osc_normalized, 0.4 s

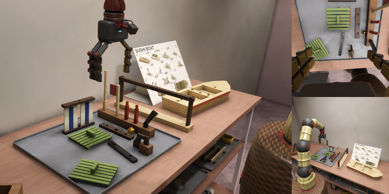R 653 136 274, 0 0 -100, -17 -99 0, 130. Camera 133 919 562, 42 -84 -35, -88 -47 8

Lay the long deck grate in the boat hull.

[0.118, -0.016, -0.226, 0.006, 0.001, -0.016, -0.41]
